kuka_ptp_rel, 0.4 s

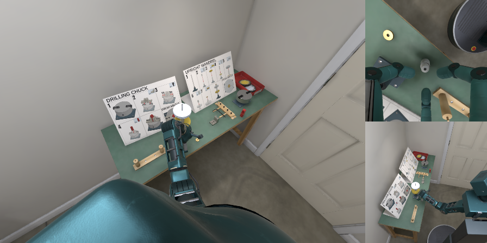R joints -58 22 81 -33 -80 -123, 377 362 63, 0 0 -100, -100 -1 0, 43, tips 0 -30 137, 25 15 137, -25 15 137. Torso joints 717. Base. Head 46 52. Camera 82 54 825, 42 44 -79, 72 -69 0

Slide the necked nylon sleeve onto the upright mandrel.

PTP_REL {A1 0.27, A2 0.04, A3 -8.86, A4 -1.16, A5 7.47, A6 4.88}
GRIP(43.3)
